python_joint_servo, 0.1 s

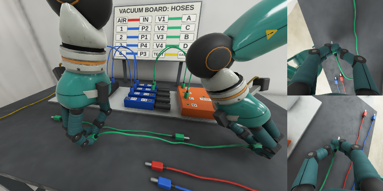R joints 94 45 -106 109 -94 96 64, 356 -255 37, -13 -62 -78, -92 -22 32, 0, tips 0 -6 143, 12 -2 142, -12 15 147. L joints 118 40 -120 115 -81 56 59, 361 118 61, -1 18 -98, 88 -47 -10, 0, tips 0 9 144, 12 2 143, -12 -13 148. Torso joints 483. Base. Head 0 29. Camera 199 0 245, 88 0 -48, 0 -100 0
right.servo_j([1.645, 0.792, -1.858, 1.901, -1.635, 1.672, 1.115])
right.gripper.move(0.000)
right.move_thumb(0.000, -0.006, 0.143)
right.move_index(0.012, -0.002, 0.142)
right.move_middle(-0.012, 0.015, 0.147)
left.servo_j([2.053, 0.691, -2.094, 2.011, -1.405, 0.982, 1.034])
left.gripper.move(0.000)
left.move_thumb(0.000, 0.009, 0.144)
left.move_index(0.012, 0.002, 0.143)
left.move_middle(-0.012, -0.013, 0.148)
torso.move(0.483)
base.move(0.000, 0.000, 0.000)
head.move(0.001, 0.500)

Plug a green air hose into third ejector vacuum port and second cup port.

right.servo_j([1.659, 0.907, -1.795, 1.971, -1.627, 1.589, 1.057])
right.move_thumb(0.000, 0.005, 0.138)
right.move_index(0.012, -0.005, 0.141)
right.move_middle(-0.012, -0.004, 0.139)
left.servo_j([2.043, 0.709, -2.082, 1.990, -1.388, 0.971, 1.023])
left.move_thumb(0.000, -0.002, 0.139)
left.move_index(0.012, 0.004, 0.142)
left.move_middle(-0.012, 0.005, 0.140)
